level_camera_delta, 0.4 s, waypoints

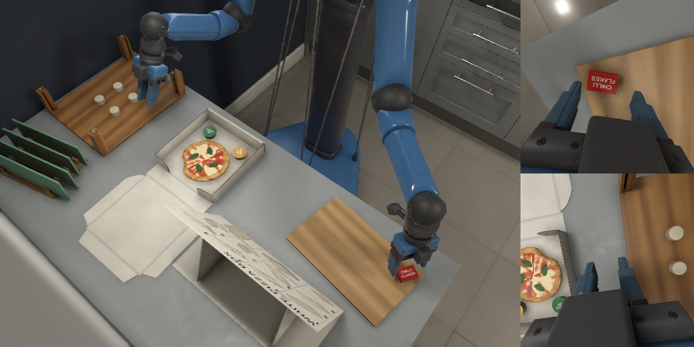R -351 963 926, -25 92 -31, -78 0 63, 32. L 358 1051 432, 5 99 -16, -96 0 -28, 71. Base. Camera 1109, -1 83 56, 100 1 0

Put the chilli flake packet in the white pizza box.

R500500500 L508532499500499500500 B500500500
